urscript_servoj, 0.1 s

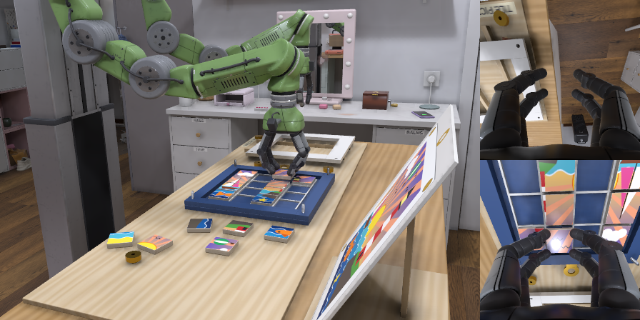R joints -11 18 31 54 134 129 -35, 582 -100 55, 0 0 -100, -100 1 0, 28, tips 18 -21 146, 18 23 146, -18 23 146, -18 -24 146. L joints 30 6 45 65 112 157 -13, 485 426 123, 0 0 -100, 10 100 0, 39, tips 18 27 147, 18 -28 146, -18 -28 146, -18 28 147. Torso joints 790. Base. Camera 884 -1132 400, -36 89 -29, 93 36 -3
servoj([-0.1902, 0.3141, 0.5415, 0.9456, 2.3315, 2.2544, -0.6133]) # right
rq_move(198) # right
set_thumb([0.018, -0.021, 0.146]) # right
set_index([0.018, 0.023, 0.146]) # right
set_middle([-0.018, 0.023, 0.146]) # right
set_ring([-0.018, -0.024, 0.146]) # right
servoj([0.5151, 0.1111, 0.7909, 1.1283, 1.9527, 2.7458, -0.2324]) # left
rq_move(177) # left
set_thumb([0.018, 0.027, 0.147]) # left
set_index([0.018, -0.028, 0.146]) # left
set_middle([-0.018, -0.028, 0.146]) # left
set_ring([-0.018, 0.028, 0.147]) # left
set_torso([0.790])
set_base([0.000, 0.000, 0.0000])

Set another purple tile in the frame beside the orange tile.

servoj([-0.1911, 0.3179, 0.5188, 0.9465, 2.3528, 2.2219, -0.5908]) # right
rq_move(228) # right
set_thumb([0.018, -0.008, 0.140]) # right
set_index([0.018, 0.001, 0.137]) # right
set_middle([-0.018, 0.000, 0.136]) # right
set_ring([-0.018, 0.000, 0.137]) # right
servoj([0.5153, 0.1101, 0.7919, 1.1287, 1.9523, 2.7464, -0.2330]) # left
set_thumb([0.018, 0.028, 0.146]) # left
set_base([0.000, 0.000, 0.0002])
